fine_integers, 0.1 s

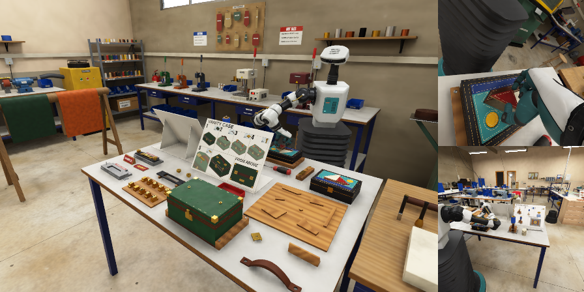R 353 -303 899, -3 0 -100, -28 96 1, 20, tips 17 22 107, 17 70 108, 7 45 63, -10 43 56, -22 42 51. Base. Camera 1781 -426 1457, -91 -18 -37, -19 98 0
35327,-30321,89933,4474,-30798,-69,2015,1678,2213,10699,1705,6980,10818,660,4477,6300,-1002,4263,5605,-2191,4181,5114,0,0,0

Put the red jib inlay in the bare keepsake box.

35368,-30271,89935,4473,-30775,-56,491,1725,2699,10508,1753,6436,10614,661,4433,6303,-1010,4280,5569,-2155,4187,5129,-338,-407,-14
